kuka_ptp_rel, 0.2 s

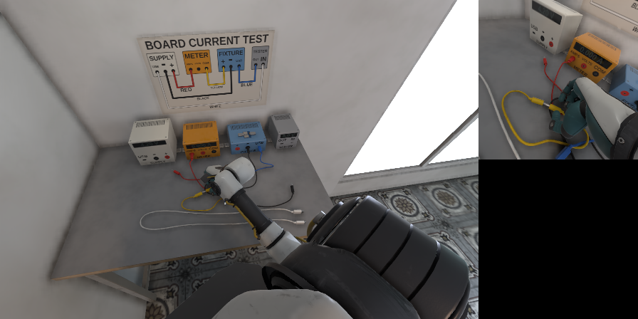R joints -1 11 106 17 -64 22, 460 -247 16, 7 32 -95, 98 -22 0, 11, tips 17 28 107, 17 65 107, 6 43 74, -10 40 66, -22 39 60. Torso joints 435. Base. Head -40 49. Camera 51 -54 685, 50 -42 -75, -64 -77 0

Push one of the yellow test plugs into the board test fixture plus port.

PTP_REL {A1 -0.41, A2 -0.06, A3 -1.48, A4 0.17, A5 1.82, A6 -0.56}
GRIP(11.6)
